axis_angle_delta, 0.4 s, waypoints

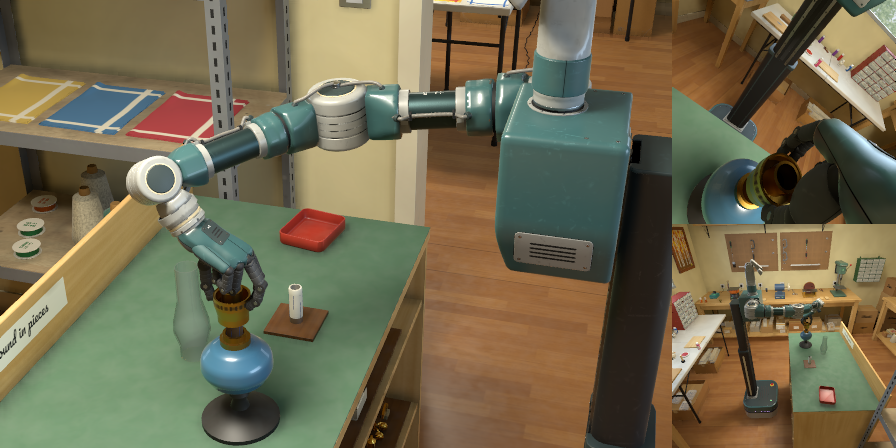R 514 96 248, 0 -1 -100, -100 -1 0, 52, tips 14 13 124, 24 79 126, 6 80 125, -10 42 56, -22 42 51. Base. Camera -16 1262 1084, 26 -83 -49, -96 -29 -1

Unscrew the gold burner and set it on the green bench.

position: 0.0 0.0 5.2; rotation: -0.13 0.19 -0.97 0.2; gripper: 3.7; thumb: 0.1 2.1 -0.3; index: -0.1 -1.1 -0.1; middle: 0.0 -1.1 -0.2; ring: 0.0 0.0 0.0; little: 0.0 0.0 0.0
base: 0.0 0.0 0.0
